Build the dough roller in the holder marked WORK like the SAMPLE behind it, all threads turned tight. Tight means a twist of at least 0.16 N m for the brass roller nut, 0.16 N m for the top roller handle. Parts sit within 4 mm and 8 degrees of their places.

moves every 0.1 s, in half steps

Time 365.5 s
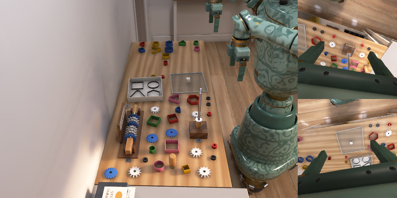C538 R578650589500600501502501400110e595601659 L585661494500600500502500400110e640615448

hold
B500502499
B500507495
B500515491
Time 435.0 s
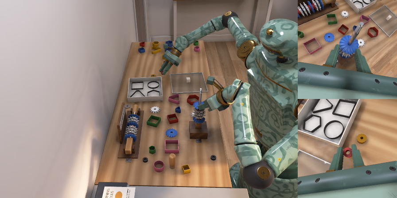C538 R510724602441571462446500584022e608655623 L550688475454571554576500565038e579687386

R515418454500474498500 L504476411498494498500
R521430435500466498500 L478488399497490497500e556496433
R523436425502462498500e504496499 L473496391497490497500e564504437
R526438422503460497500 L484498388495488497500e572500436
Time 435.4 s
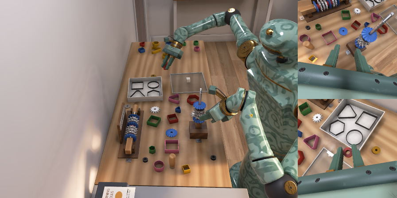C538 R514709589453573450427499568022e611651622 L547686454452573549572500569038e591685371

R529438418503460497500 L503498388495488495500
R530440412502460498500 L517498391497488495500
R531442409502460498500 L527500399497490497500
R532442405502460498500 L531500411497490497500
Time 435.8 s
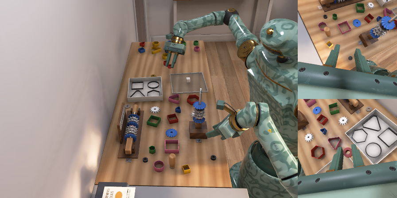C538 R521696570470575441410499545022e608651622 L551686431450575543566500575038e610683358

R532442403502462498500 L528500432497492497500
R533446401502464498500 L521500453498494498500
R532452403502466498500 L512500476
R532454403500466498500
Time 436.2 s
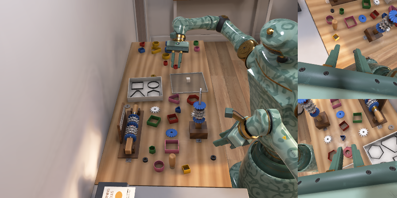C538 R528685549487577437402499520022e597660621 L554686422450576541563500577038e623681353

R533456401500468498500e390594461
R533460399502472498500e387570446
R536462395502472498500
R534466395502474498500
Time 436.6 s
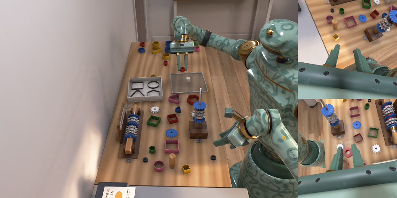C538 R534677528501578437400500498022e574675611 L554686423450576541563500577038e622681353

R534468397500474500500
R534470395500476500500
R534474395500478500500
R532476396500480500500
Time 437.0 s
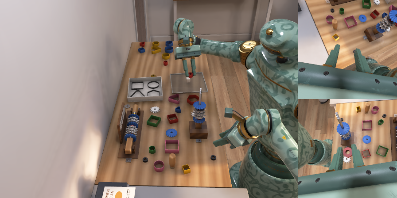C538 R541671505511579439402500481022e555675593 L554686423450576541563500577038e622681353

R530478402500482500500
R528480412500484500500 L502498500
R522486431500488500500
R515490452498492500500
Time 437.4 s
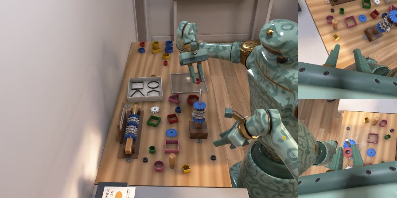C538 R547667488518579442404500471022e544671576 L554686422450576541563500577038e622681353

R509494477498496500500
hold
R502500500
hold
R500498500
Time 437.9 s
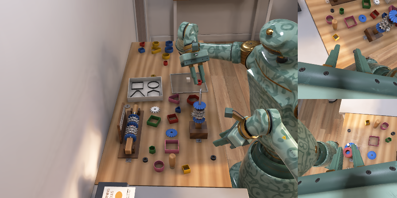C538 R547667486518579442405500470022e543671573 L554686423450576541563500577038e622681353

R499498496
R500498490
R504498480
R507500477
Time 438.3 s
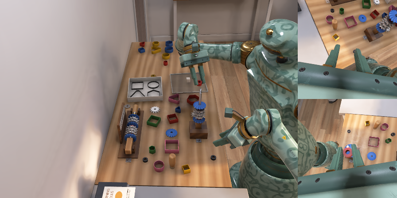C538 R547667484519579442405500470022e542670571 L554686423450576541563500577038e622681353

R507502479
R506502483
R504504491
R503508497
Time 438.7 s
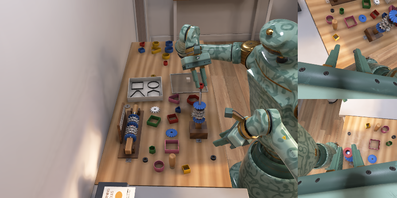C538 R548667480518579442405500470022e541671568 L554686422450576541563500577038e622681353

R502514498
R502520498e502520498
R502524498
R503524497
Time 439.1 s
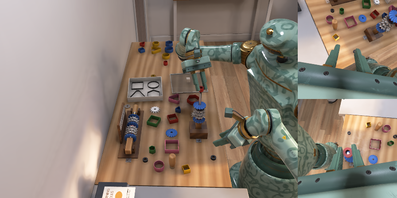C538 R549672480518579441405500470022e542674568 L554686423450576541563500577038e623680353

R501522496
R500522498
R501522504490500498500
R501522506483502494500
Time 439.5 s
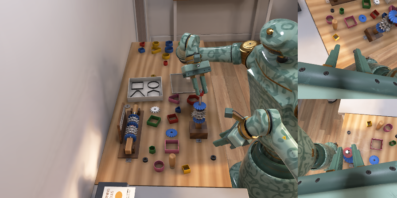C538 R549677480519577440405500470022e543679570 L554686422450576541563500577038e622680353

R499522506483500494500
R499522504488500497500
R502528502494500499500
R502534500
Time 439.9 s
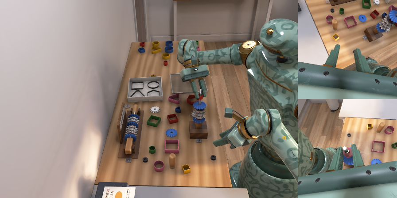C538 R549682480521571433405500470022e547688574 L554686422450576541563500577038e623680353

R500534500
R500530500
R500526500
R502522500500500500515
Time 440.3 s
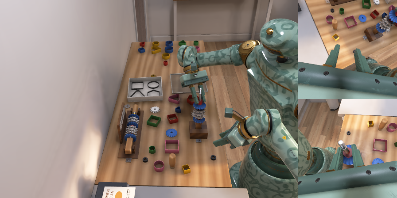C538 R548689480521571432405500470022e549692576 L554686423450576541563500577038e622680353

R502514500
R500506500
hold
hold
hold
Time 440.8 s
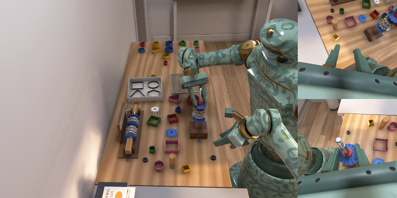C538 R548690480521570432405500470037e549693576 L554686423450576541563500577038e623680353

R496494516 L487506511497496497500
R491484533 L472516524493490494500
R480476553502502500500 L458532542492484490500
R470476567502504500511e517482545 L457548552491478486500
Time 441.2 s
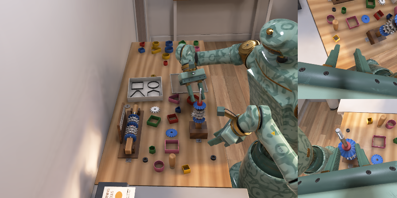C538 R546688487521571433404500471037e551690581 L549690427451580535558500581038e612682357

R453500569504508501500 L471566557487474483500
R436528565506512501500 L492582555488470481500
R427544561508516502500 L518590545490472481500
R425550559510518502500 L541592538492474482500
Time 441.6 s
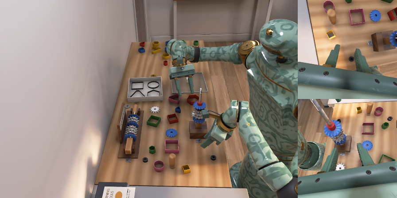C538 R533692501515573434402500479048e556689591 L546706438457588519541500591038e597684366

R426550557510518502500 L549588530494476482500
R426552557510518502500 L548580525493480484500e482530527
R426552557510518502500 L539560519494484488500
R428552557510518502500 L528540512498488491500
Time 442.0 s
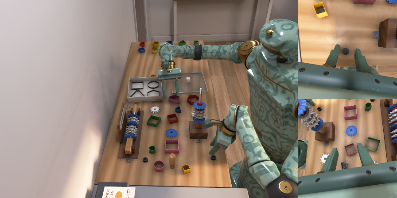C538 R517703513506578437400501491048e560688596 L556723444465593509526501596038e593689372

R428552557510518502500 L515520507
R430554554510518502500
R441560544508518500500 L502500500
R458562531508516500500
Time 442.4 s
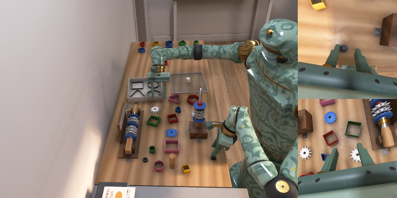C538 R503715524498582442400500504048e561689596 L557726445466594508524500597038e592690372

R476556517506512501500
R490542508504510501500
R498522502
R500506500502502500500
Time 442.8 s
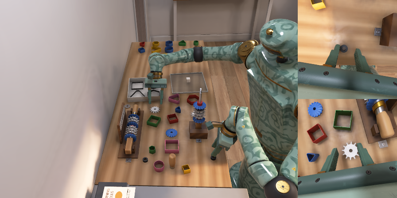C538 R499725527494583445401500511048e562692596 L557726445466594508524500597038e592690372

hold
hold
L496498491
L493498484
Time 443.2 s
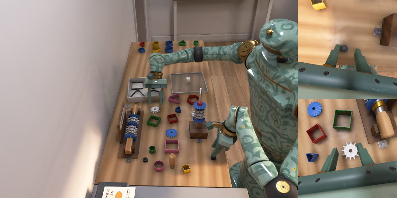C538 R499725527494584446401500511048e562692596 L557726444466594508524500597038e593690372

L495498487
hold
hold
hold
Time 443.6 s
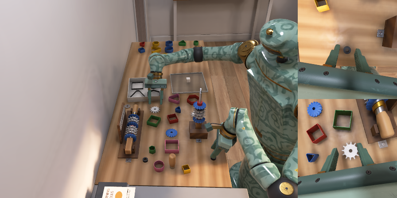C538 R499725527494584446401500511048e562692596 L556726443466594508524500597038e594690371

R497514495500498500500 L502516502500500498500
R492530492500494500500 L501532504
R494538492 L501538504
R497534495 L502534502
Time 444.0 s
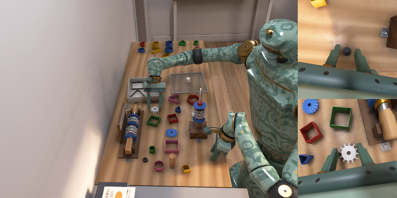C538 R498731525496584445400500509048e561694594 L556732443467594508524500597038e595694372

R500524500 L502522500
R502514502 L502512500
R502506500
L502502500
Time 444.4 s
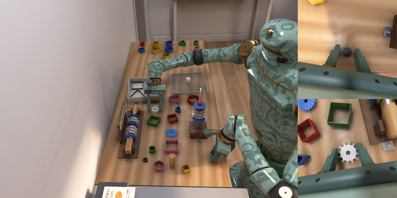C538 R498733525495584445400500509048e562695594 L556735443467594508524500597038e597697372

R500502500
R500502500500500500495 L502502500500500500462
hold
L502504500
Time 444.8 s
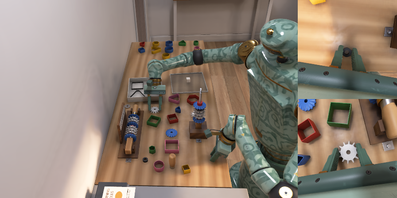C538 R498733525495584445400500509043e562695594 L557735443467594508524500597021e597697372

R500504500
R500504500500500500496
hold
hold
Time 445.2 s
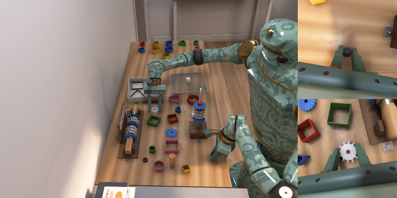C538 R498733525495583445400500508040e562695594 L557735443467594508524501597021e597697372

R500504500502500500494
hold
R502506498
hold
R502506498500500500495
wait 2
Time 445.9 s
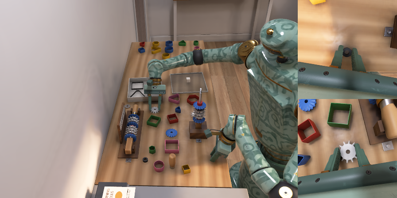C538 R498733525495583445400500509037e562695594 L557735443467594508524501597021e597697372

R502486500 L502484502
R504464499e496492499 L500460500500502498500
R514436491502498500500 L498432489500508500500
R528422484504496499500 L501416476500514500500
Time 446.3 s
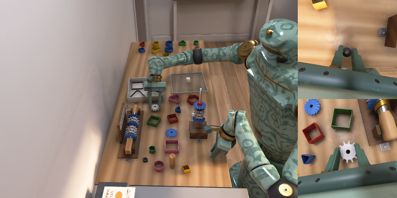C538 R499726525495584446400500508037e561693594 L556727443467594509526500596021e595691370

R545414475504494499500 L501408459500522500500
R559416466504492499500 L499404451500528500500e532448460
R566418464506492499500 L500402447500532500500
R566420464506492499500 L500406445500532500500
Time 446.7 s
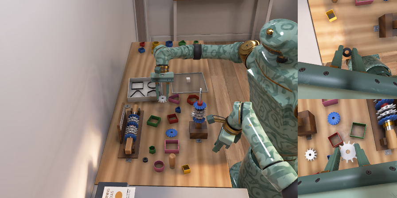C538 R510708519497586449400499504037e559686595 L556707433469594515544500590021e601679363

R565418466506490499500 L499410449500530500500
R566416464504490499500 L498420454500526500500
R564418463505492497500 L500438465500520500500
R564418463507492497500 L499456475500514500500
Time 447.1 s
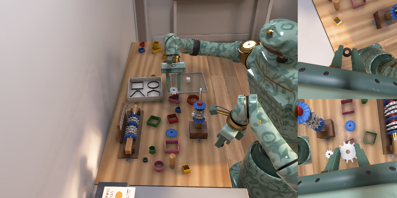C538 R523691511501588453400499498037e554678592 L556690423473594521561500579021e607670358

R564418463506490499500 L501476486500508500500
R566418464506490499500
R566418464506492499500
R564420463506492501500
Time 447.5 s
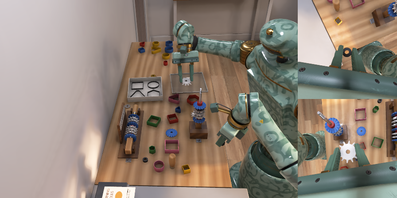C538 R537674503503591458400500491037e548667584 L556687421474594522564500577021e607669358

R557436456506490501500e472454440
R548456449504490499500
R531484452504494499500
R517502463502496500500
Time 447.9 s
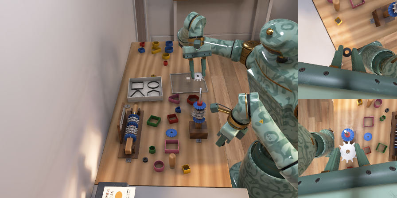C538 R547664494505592462401500486037e543658571 L556687421474594522564500577021e607669358

R507506479500498500500
hold
R500500500
hold
hold
